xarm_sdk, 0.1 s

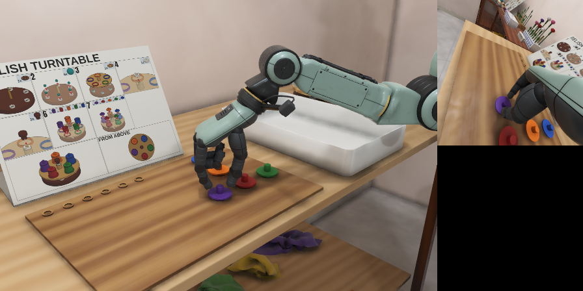R 438 506 846, 0 0 -100, 58 82 0, 15, tips 20 32 149, 20 79 150, 8 52 89, -13 49 80. Base. Camera -123 1044 1245, 67 -64 -38, -69 -72 -1
arm.set_servo_cartesian([437.6, 505.7, 845.6, -179.9, -0.2, 144.9])
arm.set_gripper_position(107)
arm.move_thumb(19.7, 32.1, 149.0)
arm.move_index(20.3, 79.4, 150.0)
arm.move_middle(8.0, 52.2, 89.4)
arm.move_ring(-13.4, 48.7, 79.5)
base.move(0.0, 0.0, 0.0)

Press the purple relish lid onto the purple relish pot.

arm.set_servo_cartesian([437.8, 505.9, 839.4, -180.1, -0.2, 144.9])
arm.set_gripper_position(111)
arm.move_thumb(19.8, 32.0, 149.0)
arm.move_index(20.7, 80.2, 150.3)
arm.move_middle(7.9, 52.3, 89.9)
arm.move_ring(-13.4, 48.7, 79.9)
